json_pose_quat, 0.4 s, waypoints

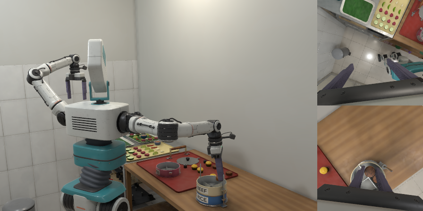R 188 -647 950, 4 -14 -99, -97 -25 0, 40. L 299 395 1285, 0 0 -100, 0 -100 0, 128. Base. Camera -1226 -1109 1568, 86 49 -17, 49 -87 -3
{"right": {"position": [0.188, -0.647, 0.950], "rotation": [0.045, 0.789, -0.610, 0.061], "gripper": 0.040}, "left": {"position": [0.299, 0.395, 1.285], "rotation": [0.000, 1.000, 0.000, 0.001], "gripper": 0.128}, "base": [0.000, 0.000, 0.000]}

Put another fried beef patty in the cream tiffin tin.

{"right": {"position": [0.188, -0.647, 0.941], "rotation": [0.046, 0.789, -0.610, 0.060]}}
